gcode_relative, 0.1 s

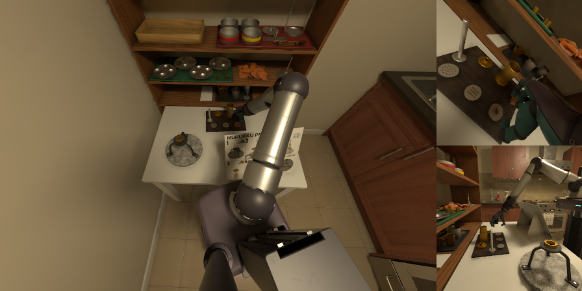R 625 -221 83, 0 0 -100, 99 -11 0, 32, tips 16 15 107, 16 79 108, 6 43 74, -10 40 66, -21 39 60. Base. Camera 8 131 866, 49 -16 -86, -31 -95 0

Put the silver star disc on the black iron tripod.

G91 G1 X-0.1 Y0.0 Z-3.7
